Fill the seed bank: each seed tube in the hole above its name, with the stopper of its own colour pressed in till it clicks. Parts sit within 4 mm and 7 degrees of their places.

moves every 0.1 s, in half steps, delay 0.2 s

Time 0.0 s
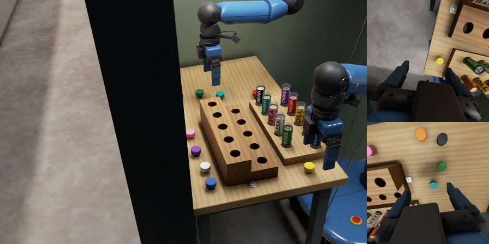C536 R513678555500600500477500597094e585626590 L577678446500600500477500597094e637644492

hold
R500494500 L500494500
R500480500e500482500 L500480500e500482500
R502464501e500464500 L500464500e500464500
R502452501e500456500 L500452500e500456500
R502450501e500458500 L502448501e498458499
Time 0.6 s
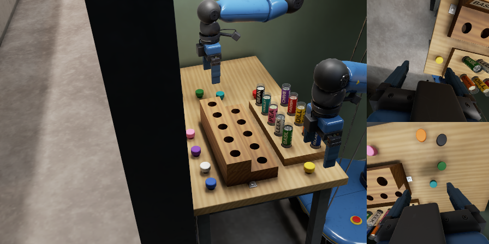C536 R513674555500600500477500597094e585625590 L576674446500600500477500597094e637643491

R500454500e500460500 L502454501e498460499
R500460500e500462500 L500462500e500462500
R500470500e500462500 L500470500e502462501
R500484500e502470501 L500482500e503470503
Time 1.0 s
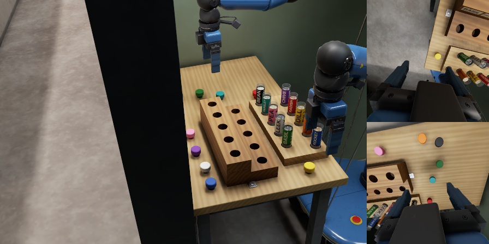C536 R513663555500600500477500597094e584613590 L577663446500600500477500597094e637631491

hold
hold
hold
hold
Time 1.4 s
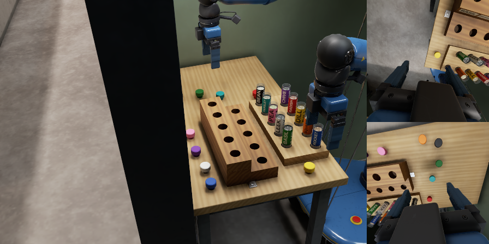C536 R513661555500600500477500597094e585610590 L577661446500600500477500597094e637627492

R510498511499500502460
R524500524498502504460
R547502542499504506460
R564502559499504508500
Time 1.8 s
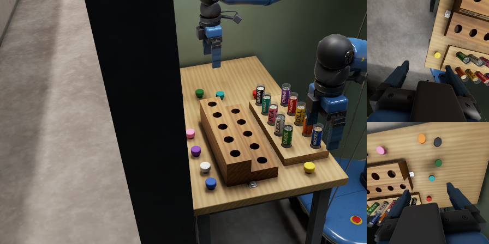C536 R516661557499600499478500597094e588613592 L576661446500600500477500597094e637627491

R572504569498504510500
R575504572500506511460
R577504573500506509500
R575506572500506509500 L500500500
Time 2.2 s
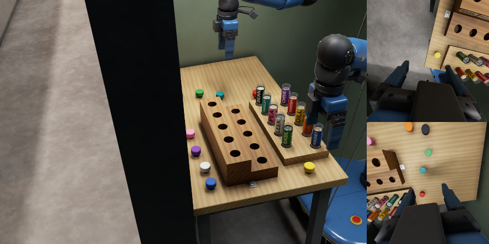C536 R529662569492600498480500598063e601624600 L577661446500600500477500597094e637627491

R575506572500506511500
R576504570498506510500
R575504572498506510500
R575504572500504511500
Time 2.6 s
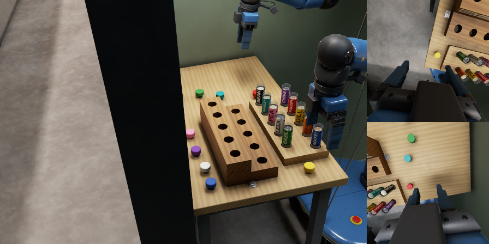C536 R548663587483598498486500599045e628634613 L576661446500600500477500597094e637627491

R576504570500504509500
R574504570499506508500
R565504561499506508500
R554504550501504507500
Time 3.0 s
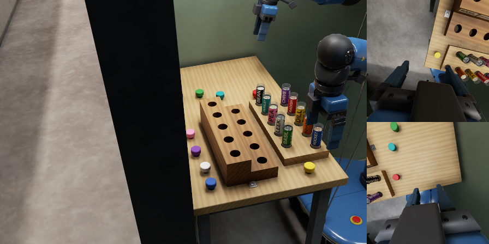C536 R564664603475597497489500599045e653634620 L577661446500600500477500597094e637627491

R537502536500502504500
R520502520501502503500
R509502510
R504500506500500500500
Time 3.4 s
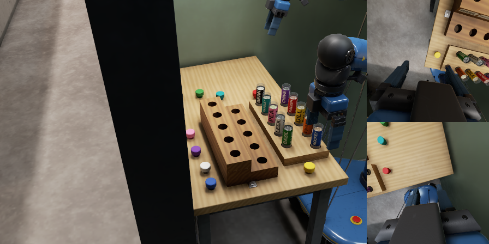C536 R573664612471596498492500600045e667631620 L577661446500600500477500597094e637627491

hold
R502500501
hold
hold
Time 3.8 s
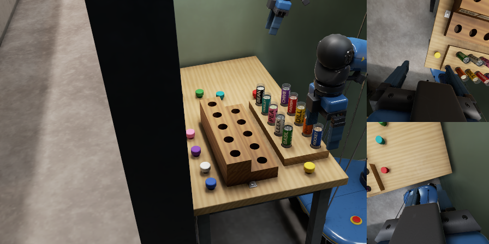C536 R574664612471596497492500600045e667630620 L577661446500600500477500597094e637627491

hold
B504499500
B510498500
B518497500
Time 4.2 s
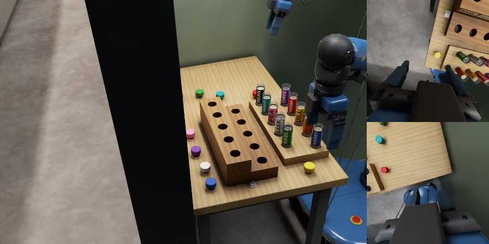C536 R574664612471596498492500600045e667630620 L576661446500600500477500597094e637627492

R494502499500500500500 B524497500
B529496500
B533495499
B535494499
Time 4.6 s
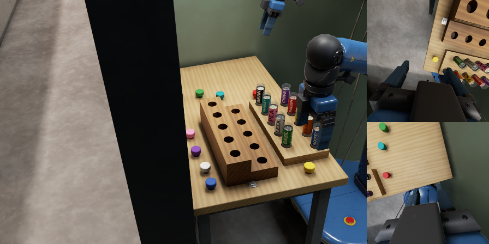C536 R566664612470595497492500600045e661630619 L568661445500600500477500597094e630627491

B535494500
B533495500
B531495500
B527496500
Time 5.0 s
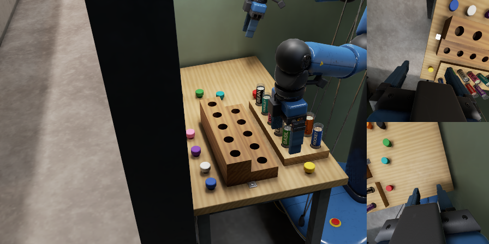C536 R547665610471596498492500600045e642630618 L550661444500600500477500597094e611627490

B522497500
B516498499
B509498500
hold
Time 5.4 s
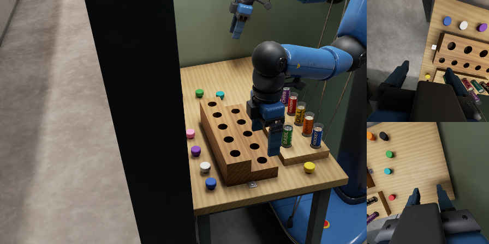C536 R538665610471596498492500600045e633630617 L540661443500600500477500597094e602627489

hold
hold
hold
hold
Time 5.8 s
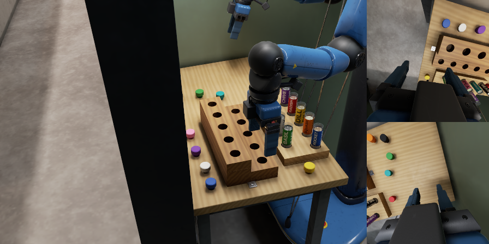C536 R537664610471596498492500600045e630630617 L539661443500600500477500597094e600627489

hold
L486508507500500500460 B500500500
L473516517499500502460
L452528529499502506460
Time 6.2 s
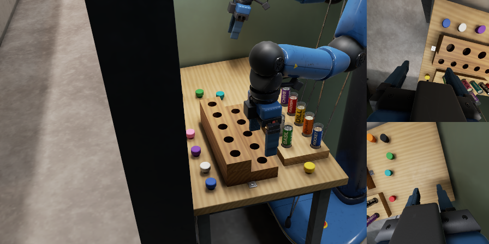C536 R537664610471596498492500600045e631630617 L539661443500600500477500597094e600627489

L434540541499502508460
L421548546499502508473
L416552548499502508500
L416552548499502508500
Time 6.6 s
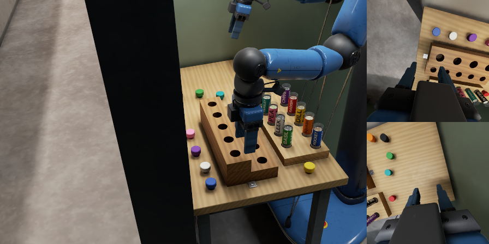C536 R537664610470596498492500600045e631630617 L527669451496600499478500598049e597627491

L421548546499502508500
L436544537497502507500
L450544529498502505500
L468552519500502504500
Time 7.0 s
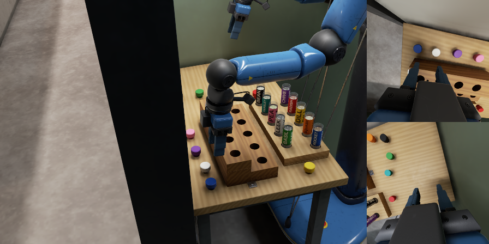C536 R537664610471596498492500600045e631630617 L509680461491600498480500598044e589624493

L482560512
L489550506
L495530502499500502500
L500514500
